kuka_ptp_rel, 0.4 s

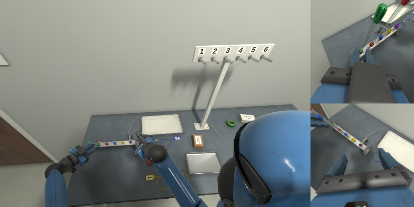R joints -9 -15 126 0 -63 164, 493 -147 158, 73 12 -67, 34 -92 20, 94. L joints 5 19 62 69 -62 -108, 647 77 84, 48 -79 -39, -87 -38 -30, 19. Torso joints 725. Base. Head -29 44. Camera 102 -39 855, 63 -34 -70, -48 -88 0

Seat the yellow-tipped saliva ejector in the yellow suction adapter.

R: PTP_REL {A1 6.92, A2 3.00, A3 -2.81, A4 1.88, A5 -5.06, A6 -18.99}
R: GRIP(54.0)
L: PTP_REL {A1 5.29, A2 -3.75, A3 8.97, A4 -3.79, A5 -5.72, A6 3.45}
L: GRIP(34.0)
